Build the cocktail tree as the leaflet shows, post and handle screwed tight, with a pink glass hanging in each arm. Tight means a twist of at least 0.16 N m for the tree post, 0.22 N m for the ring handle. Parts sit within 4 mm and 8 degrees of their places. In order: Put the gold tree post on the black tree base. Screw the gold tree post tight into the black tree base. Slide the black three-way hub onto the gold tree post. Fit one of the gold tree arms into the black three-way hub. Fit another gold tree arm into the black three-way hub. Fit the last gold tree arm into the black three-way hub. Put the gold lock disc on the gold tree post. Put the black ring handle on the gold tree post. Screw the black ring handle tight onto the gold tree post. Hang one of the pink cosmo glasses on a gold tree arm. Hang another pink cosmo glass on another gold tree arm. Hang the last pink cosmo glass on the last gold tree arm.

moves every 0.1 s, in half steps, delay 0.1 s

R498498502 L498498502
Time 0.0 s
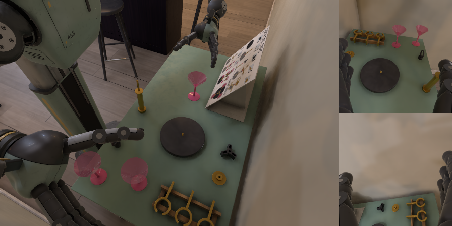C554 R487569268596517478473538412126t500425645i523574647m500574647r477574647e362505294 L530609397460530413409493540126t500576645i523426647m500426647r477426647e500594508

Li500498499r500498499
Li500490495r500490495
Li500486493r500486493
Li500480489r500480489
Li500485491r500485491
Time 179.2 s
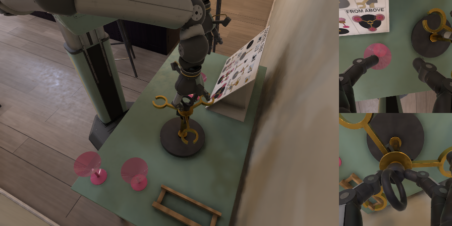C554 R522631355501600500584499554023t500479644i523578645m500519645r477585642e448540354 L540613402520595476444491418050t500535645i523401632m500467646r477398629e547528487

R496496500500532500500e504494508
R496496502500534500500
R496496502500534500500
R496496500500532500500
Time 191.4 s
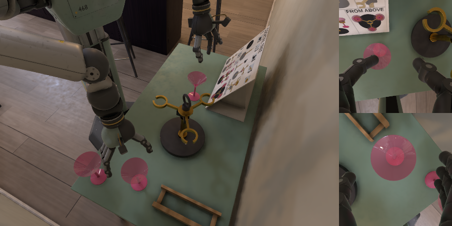C554 R475642309516594470411500454115t500433645i523565647m500565646r477565647e397542324 L540613402520595476444491418050t500535645i523401632m500467646r477398629e547528487

Rt500501500i500496500m500496500r500496500
hold
Rt500502500
Ri500499500m500498500r500498500
Rt500509502i500495501m500495501r500495501
Rt500501500i500501500m500501500r500501500
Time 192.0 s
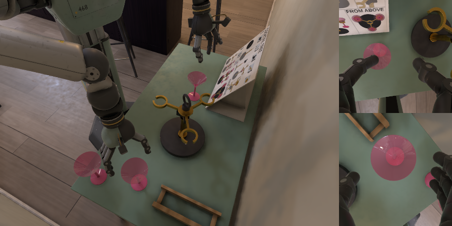C554 R475642309515594470411500454105t500437646i523560647m500559647r477560647e397542324 L540613402520595476444491418050t500535645i523401632m500467646r477398629e547528487

Ri500501500r500501500
Rt500498499
Rt500499499
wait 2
R504518494
R508538488
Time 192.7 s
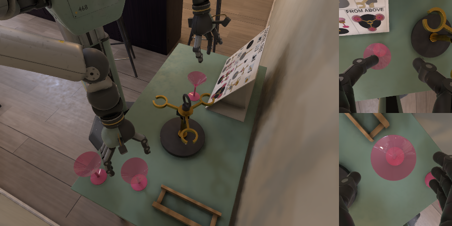C554 R475642309516594470411500454106t500438645i523561647m500561647r477560647e398542324 L540613402520595476444491418050t500535645i523401632m500467646r477398629e547528487

R510546486
R508544486t500502500i500499500m500498500r500499500
R504538490t500506500i500496500m500495500r500495500e510532496
R502526492t500509500i500492500m500491500r500492500
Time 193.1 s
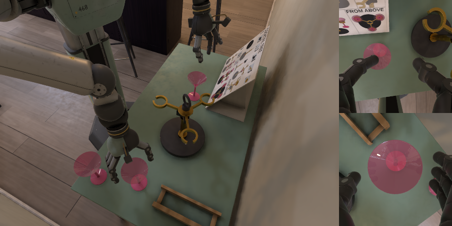C554 R477652305515594470411500454104t500438645i523560647m500560647r477560647e401549324 L540613402520595476444491418050t500535645i523401632m500467646r477398629e547528487

R500512496t500511500i500490500m500489500r500489500
Ri500489500m500489500r500489500
Rt500506500i500489500m500489500r500488500
Rt500505500i500489500m500489500r500489500
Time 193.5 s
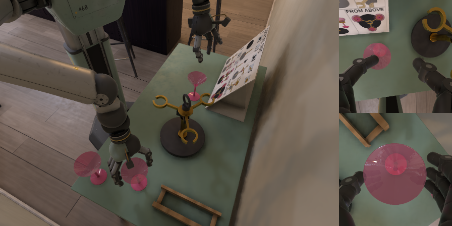C554 R478655305515594470411500454083t500448645i523549647m500549647r477548647e402550323 L540613402520595476444491418050t500535645i523401632m500467646r477398629e547528487

Rt500497500i500501500m500499500r500501500
Rt500502501i500502500m500499500r500502500
Rt500507501i500501500m500498500r500502500
Ri500498500r500499500
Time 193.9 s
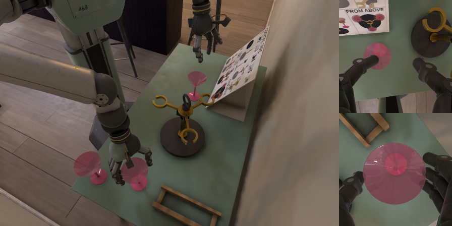C554 R478655305516594470411500454083t500446646i523547647m500547647r477545647e402550323 L540613402520595476444491418050t500535645i523401632m500467646r477398629e547528487

Rt500513500i500492500m500491500r500493500
Rt500511500
Rm500490500
Rm500490500r500497500
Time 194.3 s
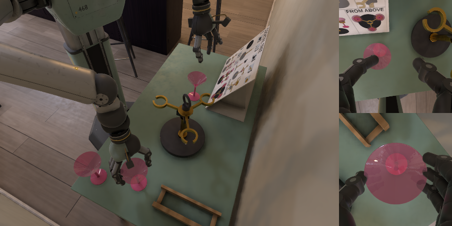C554 R478655305516594470411500454081t500449646i523546647m500547647r477538647e402550323 L540613402520595476444491418050t500535645i523401632m500467646r477398629e547528487

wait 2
R502488502
R508476502
R522464502
R538458503
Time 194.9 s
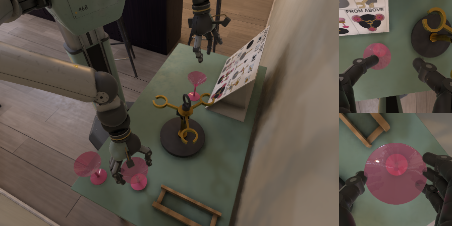C554 R479652305516594470411500454081t500449646i523546647m500547647r477538647e403548324 L540613402520595476444491418050t500535645i523401632m500467646r477398629e547528487

R556450505
R566446505
R572444507
R572448509
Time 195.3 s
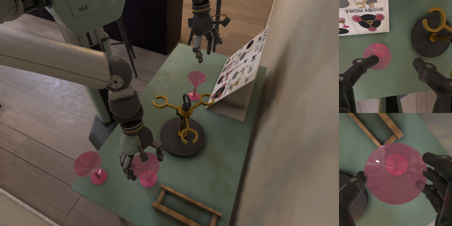C554 R492641305515594470411500454081t500449646i523546647m500547647r477538647e414544328 L540613402520595476444491418050t500535645i523401632m500467646r477398629e547528487

R574452511
R576452511
R578454511
R574456511
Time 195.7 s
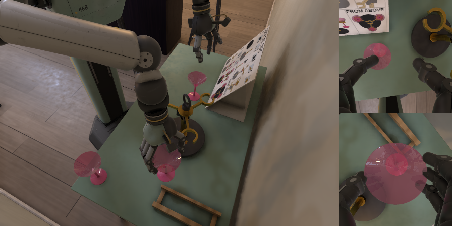C554 R508631307515594470411500454081t500449646i523546647m500547647r477538647e429541337 L540613402520595476444491418050t500535645i523401632m500467646r477398629e547528487

R568462511
R556466509
R538474507
R522480504498500498500
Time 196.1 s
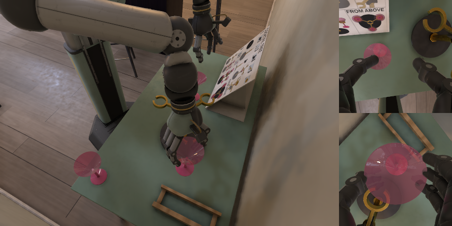C554 R523624310515594470411500454081t500449646i523546647m500547647r477538647e441541346 L540613402520595476444491418050t500535645i523401632m500467646r477398629e547528488

hold
hold
R496498500
hold
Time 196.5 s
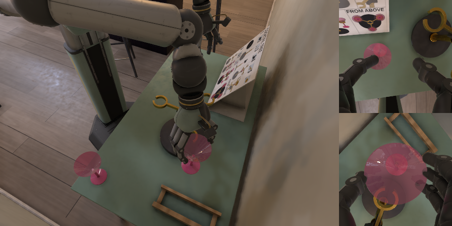C554 R525622310516594469411500454081t500449646i523546647m500547647r477538647e442541347 L540613402520595476444491418050t500535645i523401632m500467646r477398629e547528488

hold
R494498514
R492500528
R491500538
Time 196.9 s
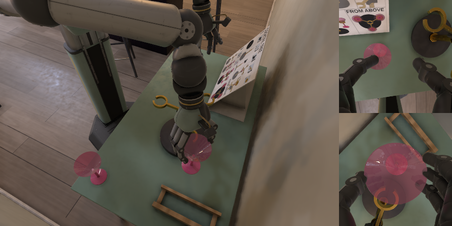C554 R525623312516594469411500454081t500449646i523546647m500547647r477538647e441540347 L540613402520595476444491418050t500535645i523401632m500467646r477398629e547528488

R491500542
R493502548
R493504550
R493506544
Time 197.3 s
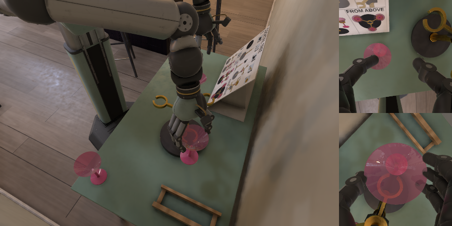C554 R524623321516594469411500454081t500449646i523546647m500547647r477538647e440539346 L540613402520595476444491418050t500535645i523401632m500467646r477398629e547528488

R495508538
R496514528
R496520520
R496522510
